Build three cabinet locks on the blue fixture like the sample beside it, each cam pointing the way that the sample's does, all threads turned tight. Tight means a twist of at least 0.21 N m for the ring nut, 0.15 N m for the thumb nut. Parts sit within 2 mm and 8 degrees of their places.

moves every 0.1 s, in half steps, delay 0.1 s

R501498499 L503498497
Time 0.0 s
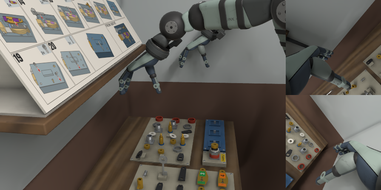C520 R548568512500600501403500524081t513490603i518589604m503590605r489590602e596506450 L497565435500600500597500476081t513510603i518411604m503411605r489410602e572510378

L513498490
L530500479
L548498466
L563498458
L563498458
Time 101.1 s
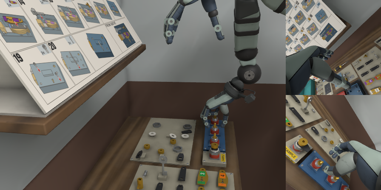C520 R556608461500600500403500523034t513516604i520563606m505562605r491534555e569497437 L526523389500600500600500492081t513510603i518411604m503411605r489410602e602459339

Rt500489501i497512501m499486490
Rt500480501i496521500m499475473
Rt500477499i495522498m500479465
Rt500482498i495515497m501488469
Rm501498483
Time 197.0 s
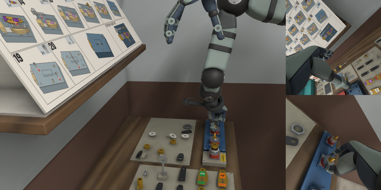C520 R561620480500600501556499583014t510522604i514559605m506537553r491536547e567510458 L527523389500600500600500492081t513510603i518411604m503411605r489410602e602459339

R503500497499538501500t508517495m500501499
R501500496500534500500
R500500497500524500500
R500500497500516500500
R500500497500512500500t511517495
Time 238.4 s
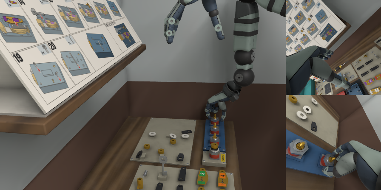C520 R566620500501600500416501554024t513514604i513564605m506537562r492534555e589502489 L527523389500600500600500492081t513510603i518411604m503411605r489410602e602459339

R500496497500422503500
R500496497500452503500t500504500
Rt500503500
R500498494500498500500i500496500
Rt501508498i501490499m500500498r500500498
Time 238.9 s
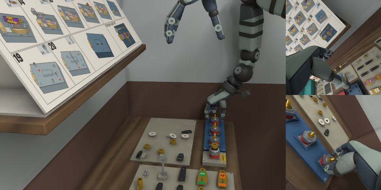C520 R566619500500600500401500514019t513520604i513565605m506537562r492534555e594505495 L527523389500600500600500492081t513510603i518411604m503411605r489410602e602459339

R500498497t502514496i502484497m500500497
Rt502516495i502484496r500500497
R501500499500522500500t502517495i502484496m500500497
R501500499500554500500m500500497r500500498
R501500499501574499500r500500498
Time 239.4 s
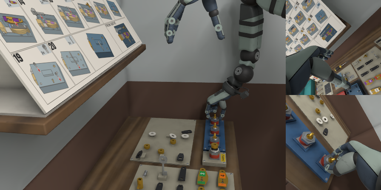C520 R566620500500600499403500526014t513522604i513559604m506537559r492534552e594505495 L527522389500600500600500492081t513510603i518411604m503411605r489410602e602459339

R500502497501576499500m500500497r500500498
R501502496500570500500
R501502499500568500500m500500498r500500498
R501502499500570500500m500500498r500501498
R501500499501574499500
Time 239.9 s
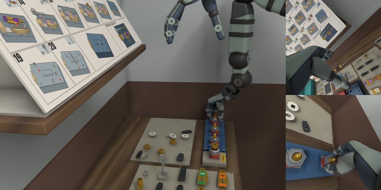C520 R566620499500600499441501581014t511522604i513559605m506537555r492534550e584503485 L527523389500600500600500492081t513510603i518411604m503411605r489410602e602459339

R501502499501580499500
R501502499501592499500m500501498r500501498
R503502500501602499500
R503502500501610499500
R503500497500610500500
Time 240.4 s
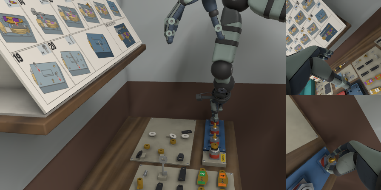C520 R565620500500600500520500598014t511522604i513559605m506538552r492536547e575508475 L527523389500600500600500492081t513510603i518411604m503411605r489410602e602459339

R503502497499610499500
R503502497499610499500
R503500497500608500500t504516496r500501500
R503500497500608500500
R503502497500608500500
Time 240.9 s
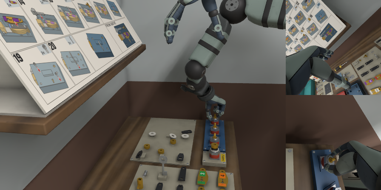C520 R565620500500600501590500543014t513522604i514559605m506538552r492536547e574517478 L527523389500600500600500492081t513510603i518411604m503411605r489410602e602459339

R503502497499602501500t502512497i501488497
R501500499497566500500t500504499i500496499
R501500499497518500500t499500500i500501500
R501498496500466500500t499499500
R503498494500426500500t500499500
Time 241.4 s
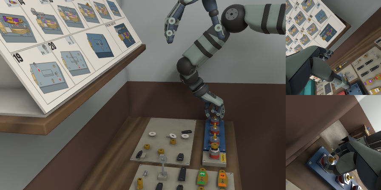C520 R565620500500600500598500479016t513521604i513561605m506538552r492537547e577525484 L527523389500600500600500492081t513510603i518411604m503411605r489410602e602459339

R501498496500408500500t500499500i500501500
R501498499499406501500t500497500i500503500
R503498500499406501500t499496500
R503498500500406500500i501501500
R503498497501406501500m500500501r500499501
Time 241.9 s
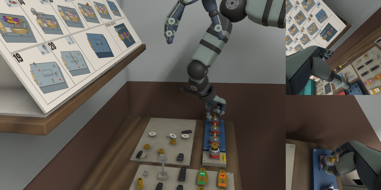C520 R565620500500600500580500560022t513517604i513564605m506538552r492537547e574515477 L527523389500600500600500492081t513510603i518411604m503411605r489410602e602459339

R503498497501408501500t500498500i499500500m500499504r500499504
R501498499500408500500t500498500m500498506
R501498499499408501500m500498506r500499504e510480504
R501498499499408501500m500500506r500499504
R501498499501408501500t500501500i500499500m500500505r500498505
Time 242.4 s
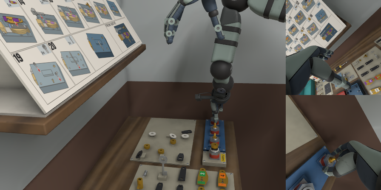C520 R566620499501600499504501600023t513515604i513565605m506536558r492535551e575508475 L527523389500600500600500492081t513510603i518411604m503411605r489410602e602459339

R501496499501418501500t500502500
R501496499499428501500t501508499i501493499m499500500r500500501
R501498499500442500500t500501500i500498500m499500500r500500501
R500498500501468501500t500506500i500495500m500500499r500500499
Rt499497501i499501501m500500501r500500501
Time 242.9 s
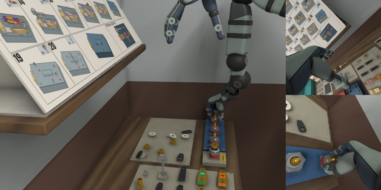C520 R566620500500600500442500581018t513519604i513561605m505536562r492534555e583503483 L527522389500600500600500492081t513510603i518411604m503411605r489410602e602459339

Ri500501501
Rt500497500i500502500
R501498499500504500500t500498500
R504498499500518500500
R503498497500524500500
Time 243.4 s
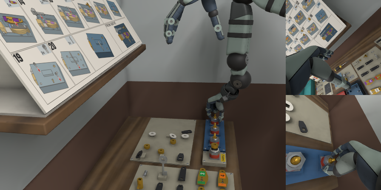C520 R566620500500600500443500582021t513516605i513563605m505536563r492534556e583503484 L527523389500600500600500492081t513510603i518411604m503411605r489410602e602459339

hold
R501498499500504500500
hold
Rt500504500i500498500
Rt500506500i500496500
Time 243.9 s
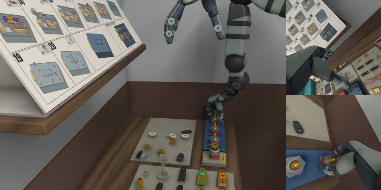C520 R566620500500600500451500587021t513516605i513563605m505536563r492534556e581504482 L527523389500600500600500492081t513510603i518411604m503411605r489410602e602459339

Ri500496500
Ri500496500
Rt500505499i500496499r500500499
Rt501511497i501489498m500500498r500500498
Rt502518494i503483495m500500497
Ri503483495r500500497
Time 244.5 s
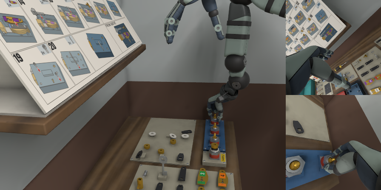C520 R566620500500600500451500587014t513521604i513560605m505536562r492534555e581504482 L527523389500600500600500492081t513510603i518411604m503411605r489410602e602459339

R500498497500504500500t501518495i502482495m500500497
R500500497500516500500m500500497r500500498
R500500497501528501500r500500498
R503500497501534501500t502518495m500500497r500500498
R503500497500536500500
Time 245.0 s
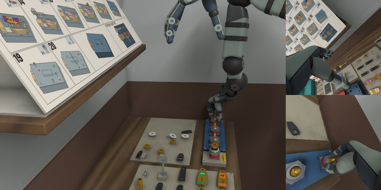C520 R566620500500600500461500592013t512522604i513559605m505536557r492534552e579505480 L527523389500600500600500492081t513510603i518411604m503411605r489410602e602459339

R501500499499538499500t504518495m500500497r500500498
R501500499501538499500
R503500497501536499500
R503500497500536500500t505518495m500501499r500501498
R503500497500538500500
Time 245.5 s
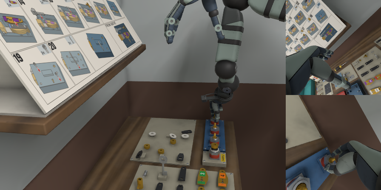C520 R566620500500600500498500600013t510522604i513559605m505536554r492534549e575507475 L527523389500600500600500492081t513510603i518411604m503411605r489410602e602459339

R503500497500538500500
R503500497500538500500
R503500497500534500500t507518495m500501499r500501499
R503500497500524500500
R503500497499516499500
